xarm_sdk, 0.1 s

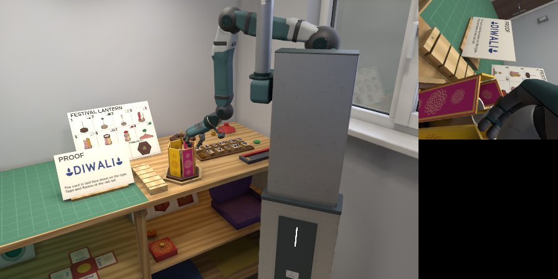R 88 514 157, 37 27 -89, -44 89 9, 19, tips 15 30 124, 21 63 125, 4 63 125. Base. Camera -1157 -101 729, 85 37 -37, 39 -92 -1
arm.set_servo_cartesian([88.1, 513.5, 157.0, 174.0, 26.7, -156.5])
arm.set_gripper_position(168)
arm.move_thumb(15.0, 29.5, 124.4)
arm.move_index(20.7, 63.5, 125.3)
arm.move_middle(4.2, 63.5, 125.0)
base.move(0.0, 0.0, 0.0)

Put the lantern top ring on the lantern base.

arm.set_servo_cartesian([88.1, 513.8, 182.8, 174.1, 26.6, -156.4])
arm.set_gripper_position(169)
arm.move_thumb(15.1, 29.4, 124.7)
arm.move_index(20.6, 63.6, 125.3)
arm.move_middle(4.2, 63.6, 124.9)
